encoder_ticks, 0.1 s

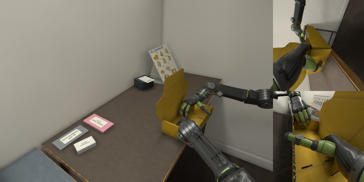R joints 16 26 -10 88 76 -61 -39, 505 -166 812, 7 44 -89, 71 61 36, 44, tips 118 14 62, 21 66 126, 4 81 125, -12 81 121, -33 58 108. L joints 53 34 -71 88 91 -40 -91, 520 20 835, 56 -27 -78, 39 92 -4, 16, tips 15 -35 122, 22 -64 125, 4 -68 122, -12 -66 121, -27 -54 107. Torso joints 424. Base. Camera 422 644 1396, 41 -79 -46, -90 -44 -4
2230,2348,1935,3049,2913,1357,1603,44,118,14,62,21,66,126,4,81,125,-12,81,121,-33,58,108,2655,2430,1238,3049,3087,1597,1014,16,15,-35,122,22,-64,125,4,-68,122,-12,-66,121,-27,-54,107,424,0,0,2048

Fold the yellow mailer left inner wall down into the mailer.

2217,2341,1939,3042,2914,1375,1573,46,110,12,79,21,66,125,4,81,125,-12,81,121,-34,58,108,2653,2430,1239,3043,3092,1596,1012,0,16,-50,116,20,-58,123,4,-68,122,-12,-66,121,-22,-47,103,424,0,0,2048
